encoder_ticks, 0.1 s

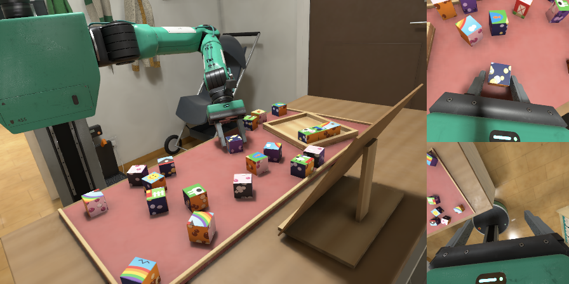R joints 115 45 -90 107 -67 102 -115, 514 -199 331, 0 0 -100, 0 -100 0, 110. L joints 101 114 -126 135 56 -35 17, 395 453 33, 64 -17 -75, -26 -96 -1, 52. Torso joints 589. Base. Camera 1077 73 385, -83 38 -41, 46 88 -11
3359,2556,1029,3262,1282,3208,734,110,3201,3339,618,3581,2688,1644,2245,52,589,0,0,2048

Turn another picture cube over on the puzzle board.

3358,2556,1028,3261,1282,3208,733,110,3174,3223,720,3557,2819,1415,2264,52,589,0,0,2048
